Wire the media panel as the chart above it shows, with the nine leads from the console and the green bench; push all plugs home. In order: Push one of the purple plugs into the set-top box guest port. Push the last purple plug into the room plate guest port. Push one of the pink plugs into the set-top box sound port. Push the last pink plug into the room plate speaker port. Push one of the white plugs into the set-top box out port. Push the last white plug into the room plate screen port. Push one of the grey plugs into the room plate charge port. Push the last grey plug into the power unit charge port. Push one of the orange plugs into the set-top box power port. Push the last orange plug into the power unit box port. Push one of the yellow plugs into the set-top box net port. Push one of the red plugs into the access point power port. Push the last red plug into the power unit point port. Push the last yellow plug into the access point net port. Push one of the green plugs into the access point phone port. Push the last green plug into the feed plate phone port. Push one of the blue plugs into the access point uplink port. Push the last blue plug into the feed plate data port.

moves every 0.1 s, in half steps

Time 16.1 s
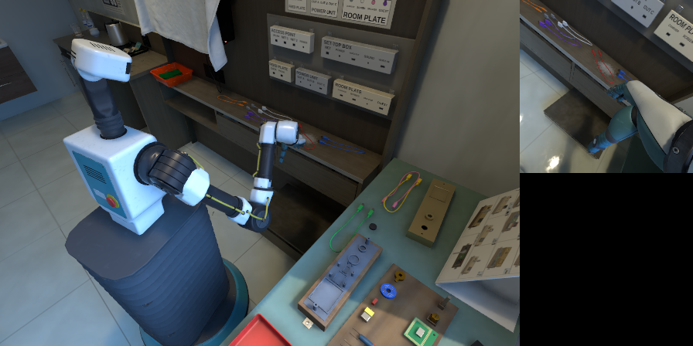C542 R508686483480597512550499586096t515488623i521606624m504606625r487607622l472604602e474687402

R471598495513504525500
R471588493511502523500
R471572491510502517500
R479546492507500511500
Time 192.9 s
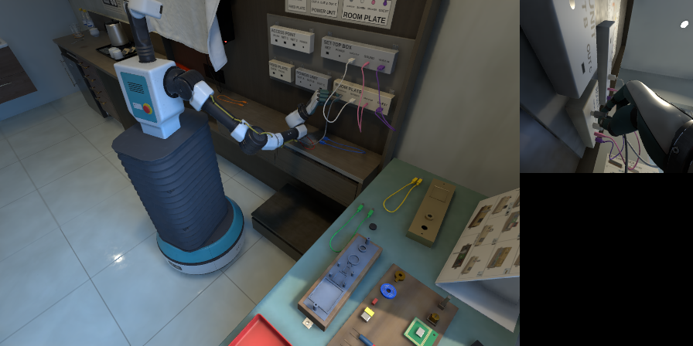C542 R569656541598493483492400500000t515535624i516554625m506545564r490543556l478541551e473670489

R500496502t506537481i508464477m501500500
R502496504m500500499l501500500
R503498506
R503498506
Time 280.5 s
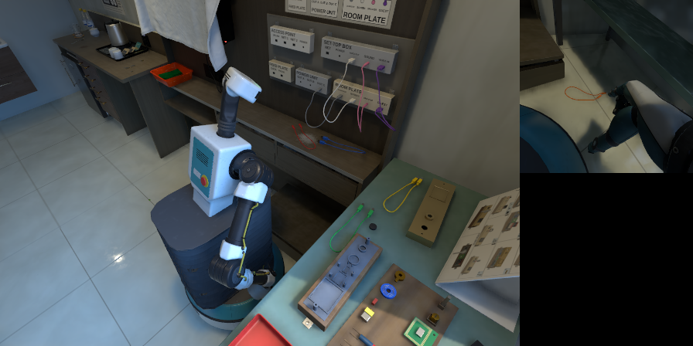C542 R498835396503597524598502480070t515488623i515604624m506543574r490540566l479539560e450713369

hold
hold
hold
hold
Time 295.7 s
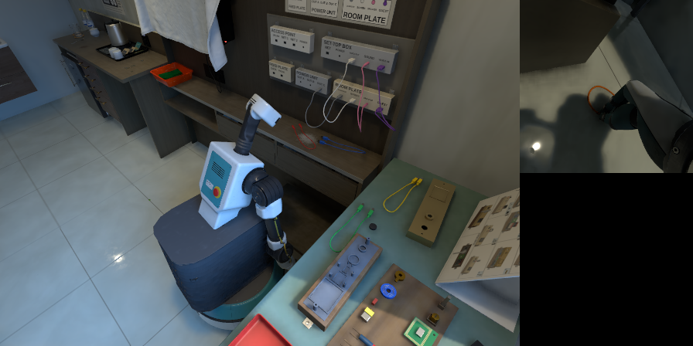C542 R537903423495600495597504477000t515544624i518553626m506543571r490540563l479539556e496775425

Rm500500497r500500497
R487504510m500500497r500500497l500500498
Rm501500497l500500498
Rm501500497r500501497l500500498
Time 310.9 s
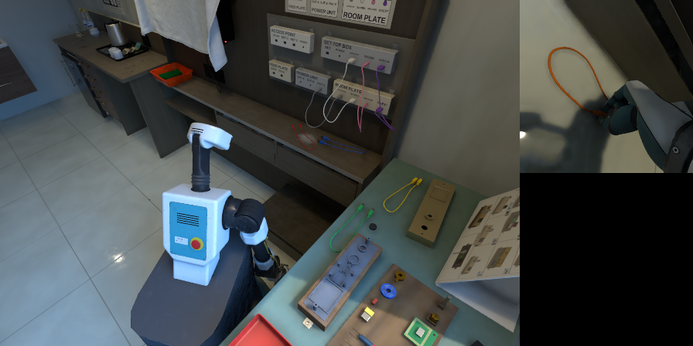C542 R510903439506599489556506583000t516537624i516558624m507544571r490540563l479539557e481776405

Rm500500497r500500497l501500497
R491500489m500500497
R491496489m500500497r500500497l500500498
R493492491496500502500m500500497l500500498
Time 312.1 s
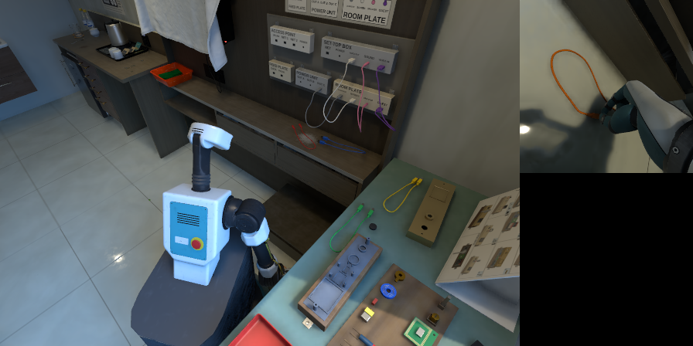C542 R510898438504599486557509582000t516542623i517553624m507545563r490542557l478540552e486774394

Rl500501499
Rt500501501i500501502m499498511r500498510l501498508
Rr500498510
Ri501496500m500499506r500499505l500499505
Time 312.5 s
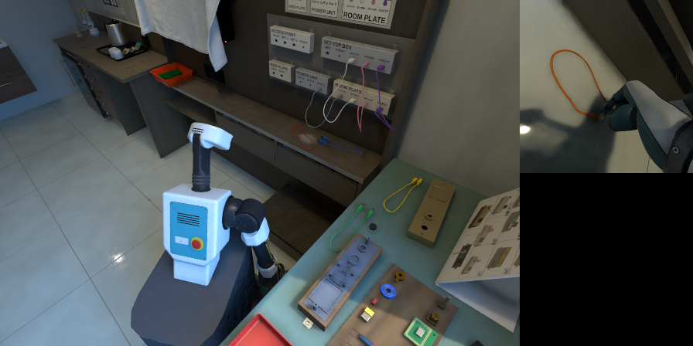C542 R510898438504599487557509582000t515542624i516555626m506543571r490540564l479539557e486774393

Rt500499501i500501501m500500502r500500502l500500502
Rt499487503i498516503m500501502r500500501
Rt500473503i498532502
Rt501461501i499542498
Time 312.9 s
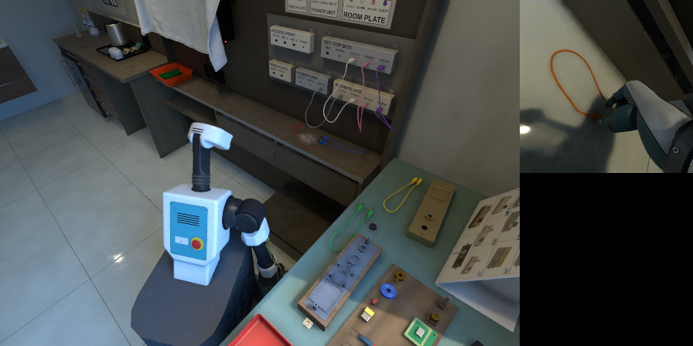C542 R510898438504599487557509582022t515523628i515576629m506544574r490540566l479539559e486774393

Rt501460496
Rt500471495
Ri500510497
hold
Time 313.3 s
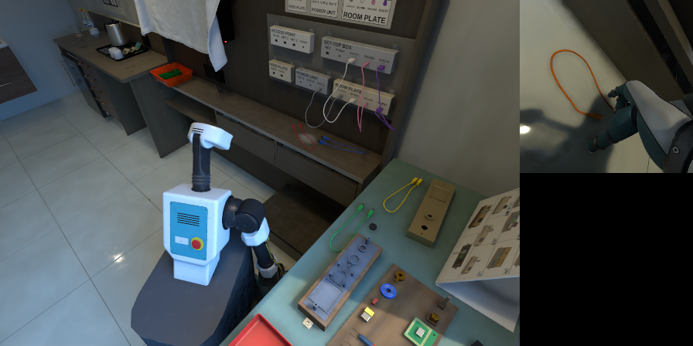C542 R510898438504599487557509582070t515488623i515603625m506544575r490540566l479539559e486774393

hold
hold
B501497505
B504491518
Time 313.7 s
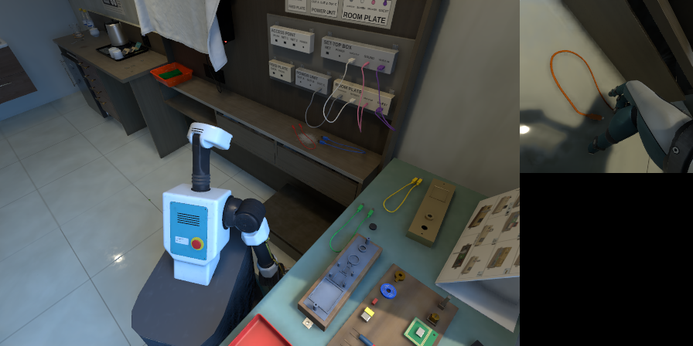C542 R510898439504599487556509582072t515488623i515604624m506544575r490540566l479539559e486774394

B507483533
B508480539
B506484532
B503492516
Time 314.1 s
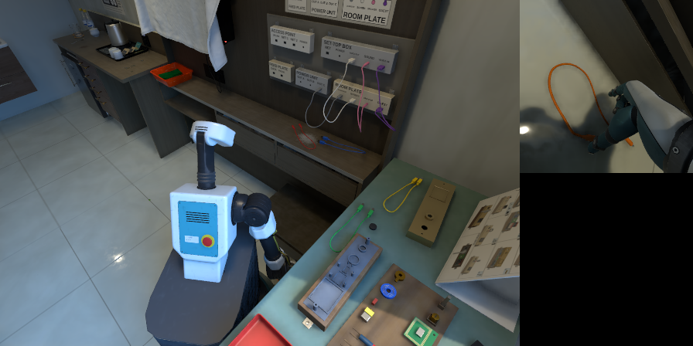C542 R512899449505599487548509587072t515488623i515605624m506544575r490540566l479539559e493774402

R500494498
hold
hold
hold
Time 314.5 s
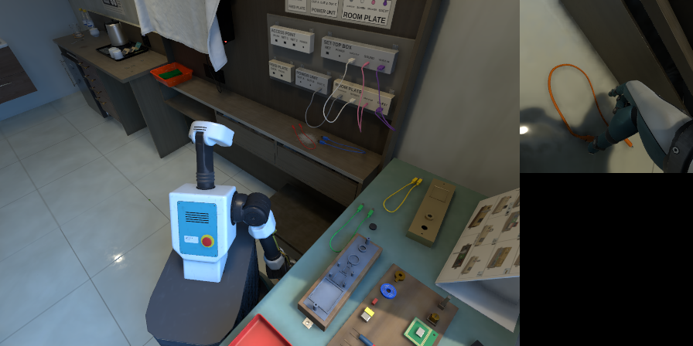C542 R512898449505599487548509587072t515488623i515605624m506544575r490540566l479539559e493774402

Rt500505501i500495501
Rt500512501i500488501
Rt500515501i500488501
Rt500513497i500492499
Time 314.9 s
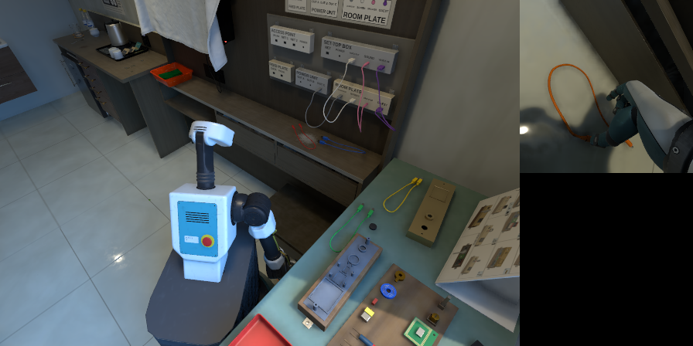C542 R512898449505599487548509587054t515499624i515592626m506544575r490540566l479539559e493774402

Rt500511491i500491489
Rt500512483i500489484
Rt500509486i501490484
Rt501511491i502491492
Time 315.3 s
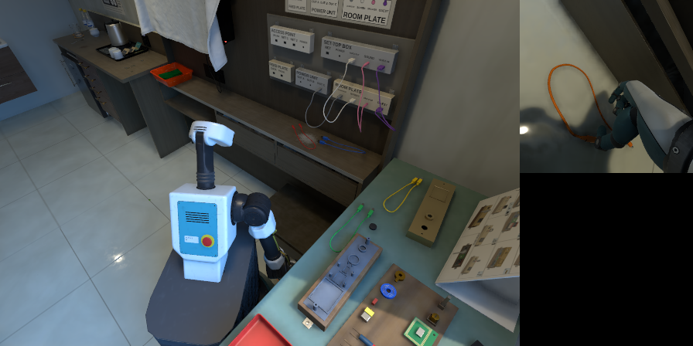C542 R512898449505599487548509587032t516515610i515579610m506544575r490540566l479539559e493774402

Rt501511497i501490497
Rt501510499i501488500
Rt500502499i500499499
Rt500500499i500499499m500500498r500500498l500500499
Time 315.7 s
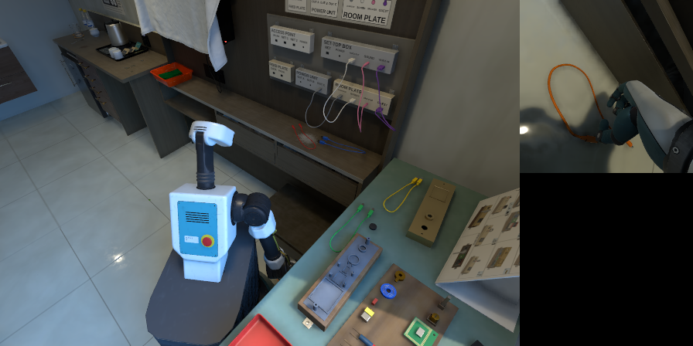C542 R512898449505599487548509587017t517525606i517569608m506544574r490540566l479539559e493774402

Rt501503500i501497500m500499500r500500501l500500501
Rt500497500i501496500r500500501l501500500
Rt500500499i501493499m500500498r500501499l501501499
Rt500501500i499500500m500501500r500501500l501500500
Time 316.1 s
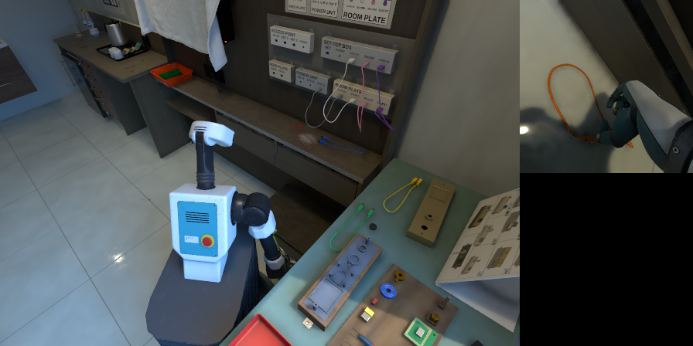C542 R512898449505599487548509587014t517524606i518564607m506543573r490541565l479539559e493774402

Rt500504500i500499500m500500499r500500499
Ri500501501m500500502r500499501l500500501
Rt500501500i500498500m500500501
Rt500503499i500496499m500500499r500500498l500500499
Rt500501500i500499500m500500501r500501500l499500500
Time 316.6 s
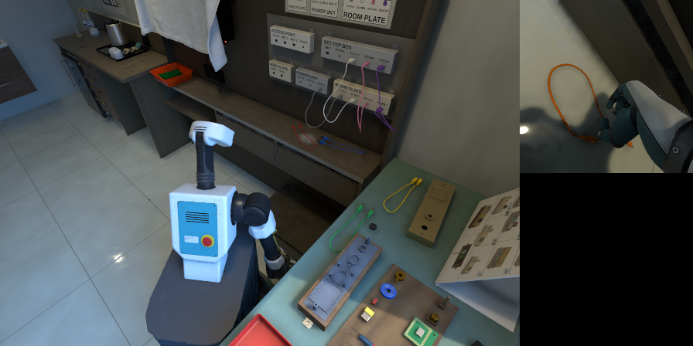C542 R512898449505599487548509587010t517528606i518563608m506544574r490540566l479539559e493774402

Rt501501500i500501500m500500501r500500501l500500501
Rm500500501r500500501l500500501
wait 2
R497500492498504500500
R496502484496506502500
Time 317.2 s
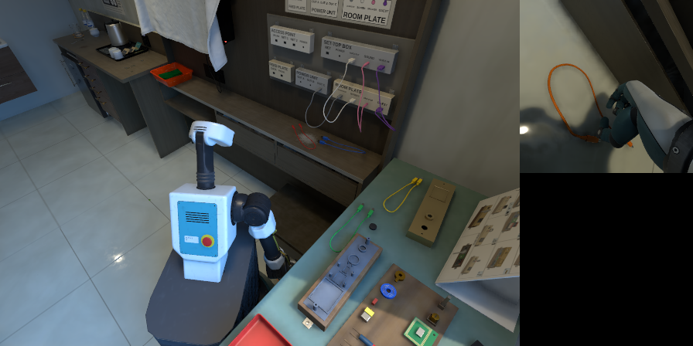C542 R512899449505599486548509587009t518529606i518564608m506543574r490540566l479539560e493774402

R494504479494508505500
R495506476493510505500
R493508473491512507500
R493508475493514507500
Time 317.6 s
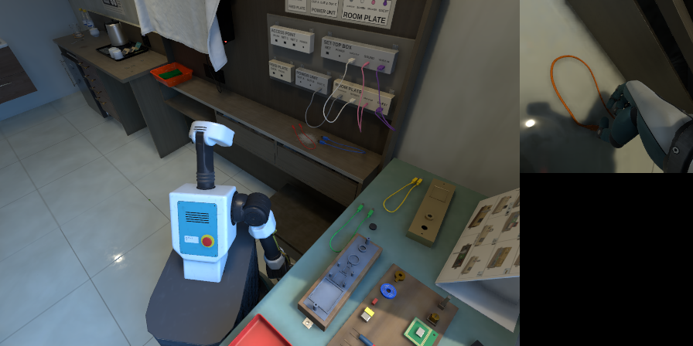C542 R510900444500598481554516583009t518529606i518564608m506543574r490540566l479539560e493774403

R493508473493512505500
R493508475493512505500
R493506477493510505500
R496504482494508505500
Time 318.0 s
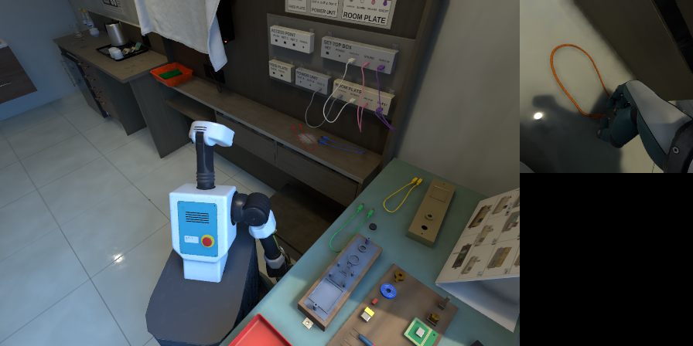C542 R509903439494597476560522577009t518529606i518564608m506543574r490540566l479539560e494774404

R497500488496504502500
hold
hold
hold
R500500500
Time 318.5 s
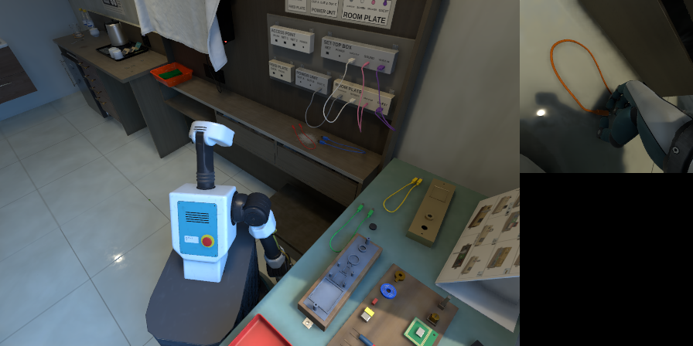C542 R509903437493597475561524575009t518529606i518564608m506543574r490540566l479539560e494774404

R500502500500496500500
R500502500500494500500
R500504500500494500500
R500504500500494500500
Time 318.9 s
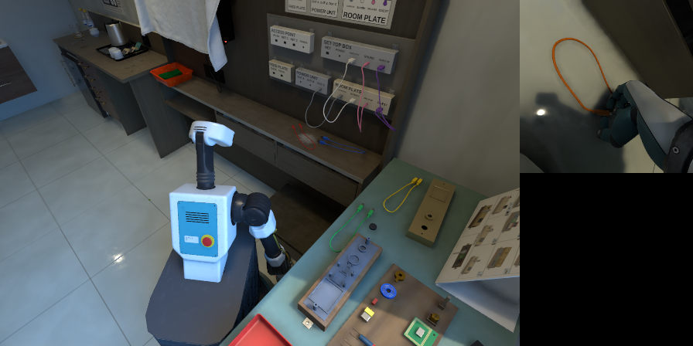C542 R509904437494596475559524577009t518529606i518564608m506543574r490540566l479539560e494775407

R500506500500494500500
R502506500500494498500
R500504500500494500500
R498502498500494500500
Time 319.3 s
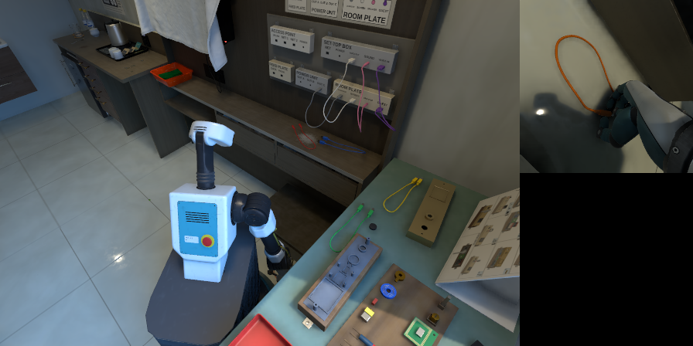C542 R509906437495596474555524580009t518529606i518564608m506543574r490540566l479539560e494775413

R500500498500494500500
R498500498
Ri500502501
hold
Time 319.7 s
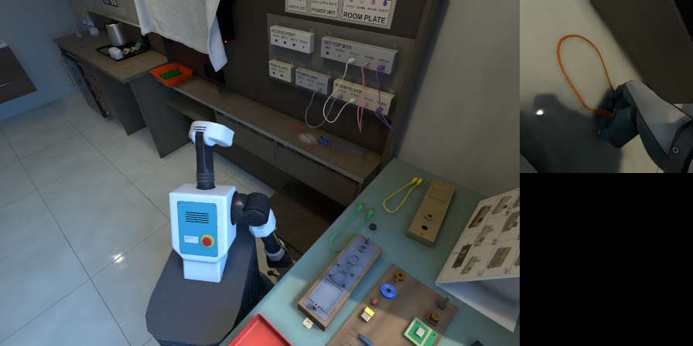C542 R509906437496597475553524581009t518529606i518563606m506543574r490540566l479539560e494775415

Ri499502502
Ri499503502
Rt500504501i500497502
Ri500497501
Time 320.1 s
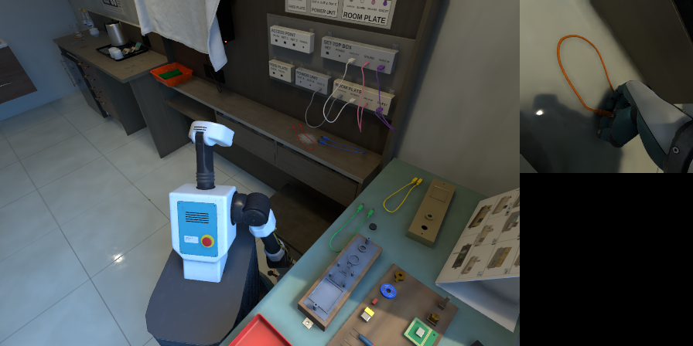C542 R509906437496597475553523581006t518531607i518562607m506543574r490540566l479539560e494775414

Rt499504500i500496501
Rt500503500i501496501
Rt500503500i501496501
Rt500498500i500495500
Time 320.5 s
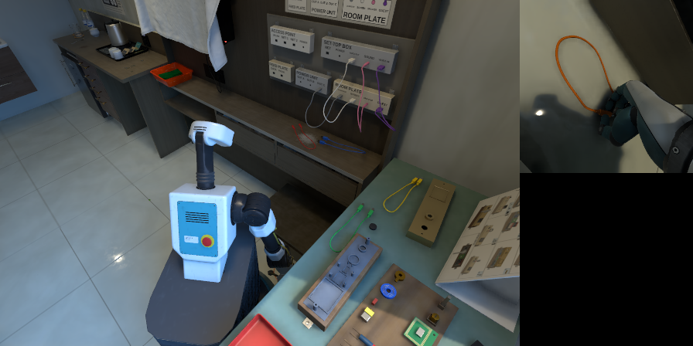C542 R510906438496597475553523581001t518535607i518559608m506543574r490540566l479539560e494775415

Ri500495500
Ri501495500
Ri501495500
Ri501495500
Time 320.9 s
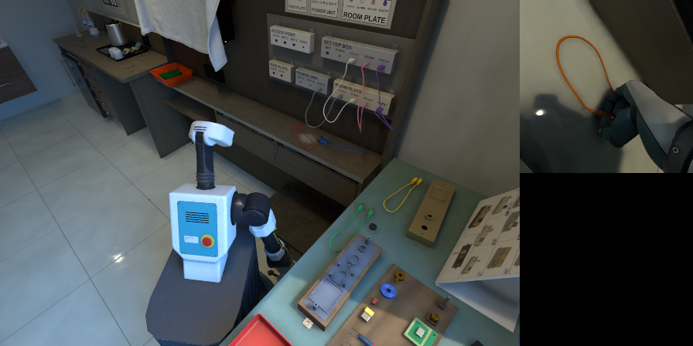C542 R510906438496597475553523581003t517532607i519555608m506543574r490540566l479539560e494775415

Rt500502499i500498499l500500499
Rt501505498i501497497m500500497r500500498l500500498
Rt501506498i501496497r500500497l501500497
Rm500500497r500500497
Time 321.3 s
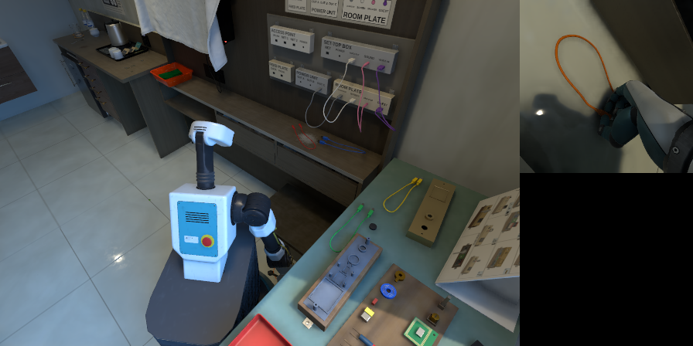C542 R509906437496597475553524581001t518534607i519555608m506543572r490540564l479539557e494775415

Rt500504498m500500497r500500497l501501497
Rm500500497r500500497
Rm500500497r500500497l500500498
Rm500500497r500500497l500500498
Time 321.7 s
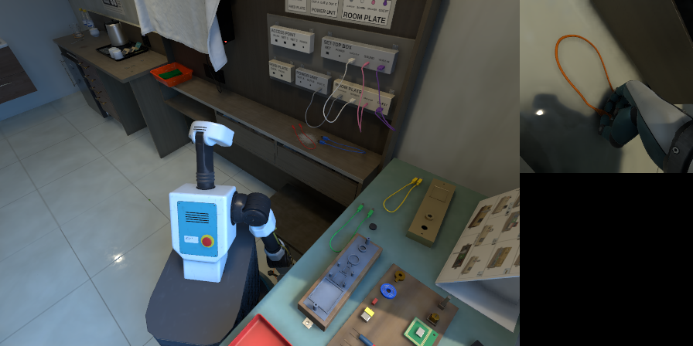C542 R509906437496597475553524581001t518534607i519555608m506543568r490540560l479540555e494775415

R496496496498502500500
R498492496498504500500m500500497r500501497l500501498
R500490496500506500500
R502486500500506500500
